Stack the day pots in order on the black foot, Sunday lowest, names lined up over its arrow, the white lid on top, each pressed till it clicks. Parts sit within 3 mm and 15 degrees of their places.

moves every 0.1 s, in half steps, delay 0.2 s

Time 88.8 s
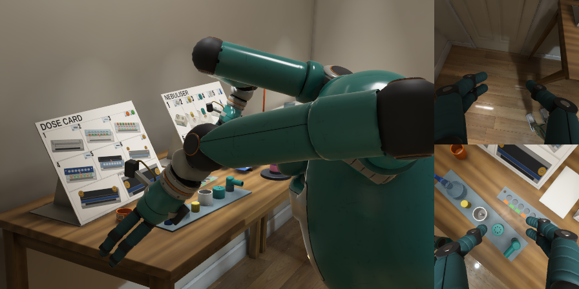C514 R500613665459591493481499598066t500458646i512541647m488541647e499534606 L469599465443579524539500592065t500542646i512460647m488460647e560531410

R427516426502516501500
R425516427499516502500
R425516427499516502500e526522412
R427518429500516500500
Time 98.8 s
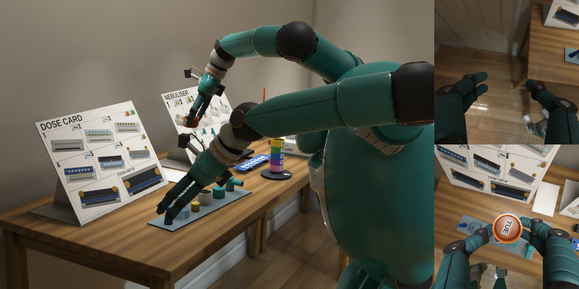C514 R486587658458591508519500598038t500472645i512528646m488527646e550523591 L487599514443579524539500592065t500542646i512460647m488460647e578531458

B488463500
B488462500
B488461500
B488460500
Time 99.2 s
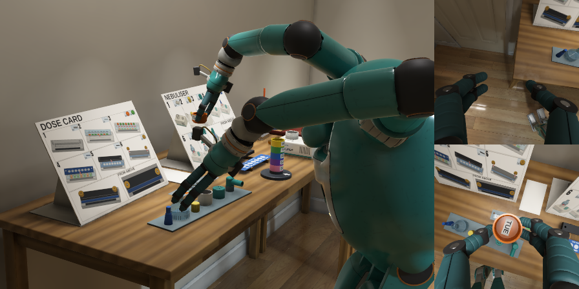C514 R492587674458591508519500598038t500472645i512528646m488527646e556523607 L493599529443579524539500592065t500542646i512460647m488460647e584531474

B488460500
B488460500
B487460500
B487459501
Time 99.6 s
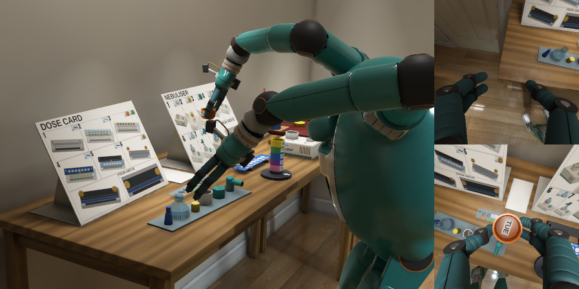C514 R498587691458591508519500598038t500472645i512528646m488527646e562523624 L499599546443579524539500592065t500542646i512460647m488460647e590531491

B487459501
B488459500
B488459500
B487459500
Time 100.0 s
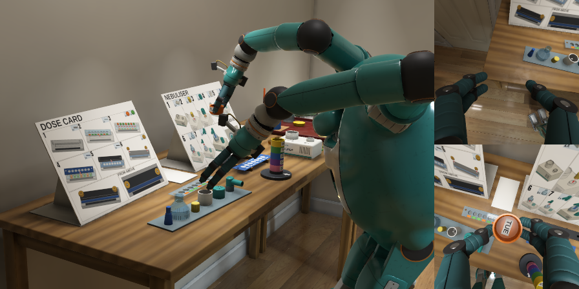C514 R505587708458591508519500598038t500472645i512528646m488527646e569523641 L506599563443579524539500592065t500542646i512460647m488460647e597531508

B487459500
B487460500
B488460500
B488460500
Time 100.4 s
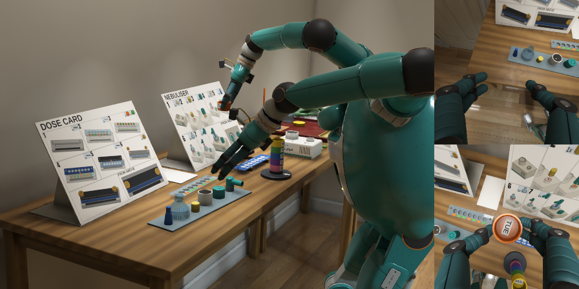C514 R511587726458591508519500598038t500472645i512528646m488527646e575523659 L512599581443579524539500592065t500542646i512460647m488460647e603531526

B488460500
B488461500
B488462500
B488462501
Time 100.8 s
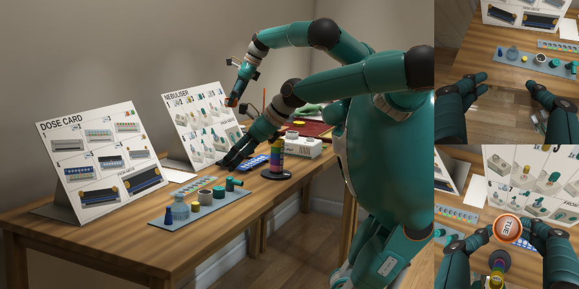C514 R517587743458591508519500598038t500472645i512528646m488527646e582523676 L518599598443579524539500592065t500542646i512460647m488460647e609531543

B488463501
B489464500
B489464500
B489465500
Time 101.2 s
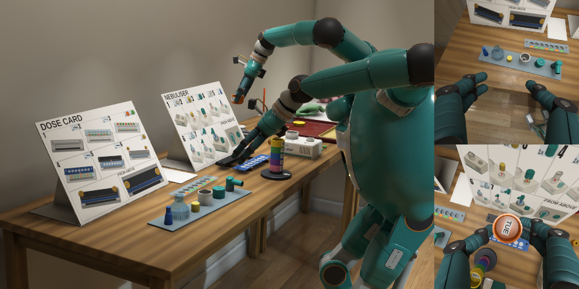C514 R523587759458591508518500598038t500472645i512528646m488527646e588523692 L525599614443579524539500592065t500542646i512460647m488460647e616531559

B490466500
B490467500
B490469500
B490470500
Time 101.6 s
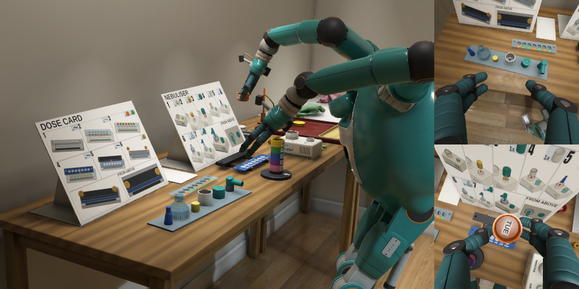C514 R529587774458591508518500598038t500472645i512528646m488527646e593523707 L530599629443579524539500592065t500542646i512460647m488460647e621531574

B491471500
B492472500
B492474500
B492475500
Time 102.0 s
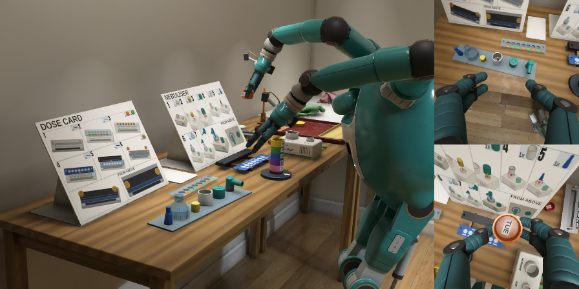C514 R534587787458591508518500598038t500472645i512528646m488527646e598523720 L535599642443579524539500592065t500542646i512460647m488460647e626531587

B492476500
B493478500
B494479500
B494480500
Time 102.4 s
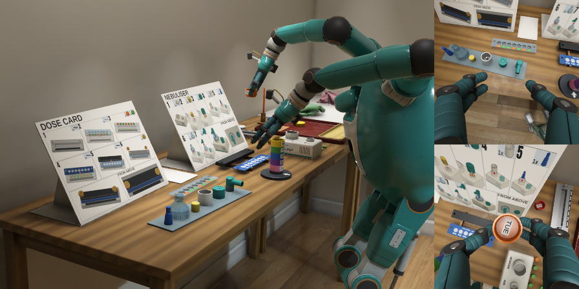C514 R537587798458591508518500598038t500472645i512528646m488527646e602523731 L539599653443579524539500592065t500542646i512460647m488460647e630531598

B495482500
B495484500
B495486500
B496488500
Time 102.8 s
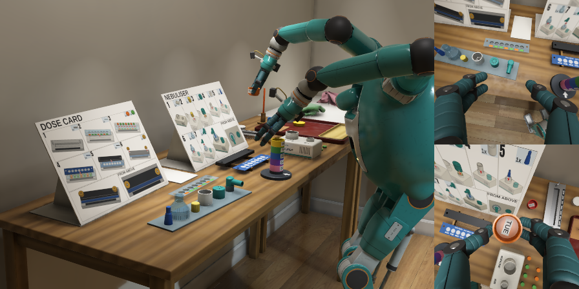C514 R540587806458591508518500598038t500472645i512528646m488527646e605523740 L542599662443579524539500592065t500542646i512460647m488460647e633531607

B497489500
B497490501
B498492501
B498494500
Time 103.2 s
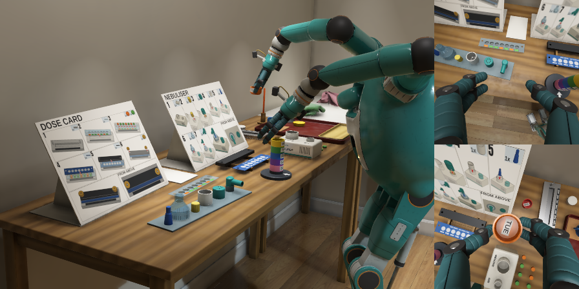C514 R543587812458591508518500598038t500472645i512528646m488527646e607523745 L544599667443579524539500592065t500542646i512460647m488460647e635531612

B499496499
B499498500
hold
hold
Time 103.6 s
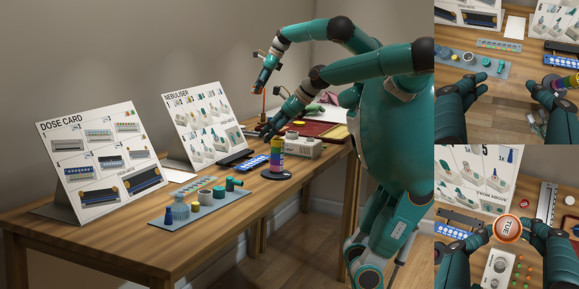C514 R544587815458591508518500598038t500472645i512528646m488527646e608523748 L545599670443579524539500592065t500542646i512460647m488460647e636531615

hold
hold
hold
E510500
